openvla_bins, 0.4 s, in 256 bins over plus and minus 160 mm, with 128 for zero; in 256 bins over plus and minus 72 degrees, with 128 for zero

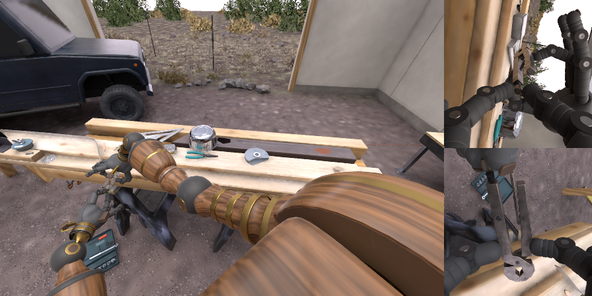R -471 131 737, -64 65 41, -77 -51 -39, 24, tips 0 -23 129, 23 78 145, 0 18 132, -23 78 145. L -451 180 671, -15 -49 86, -10 -86 -51, 7, tips 0 13 145, 23 -79 145, 0 -11 146, -23 -79 145. Camera 1559, 0 -76 -65

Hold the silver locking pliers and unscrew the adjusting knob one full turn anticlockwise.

128 128 128 128 128 128 19 128 128 128 128 128 128 128 128 128 128 128 128 128 128 127 118 97 184 26 128 129 128 128 117 121 128 126 128 128 117 121
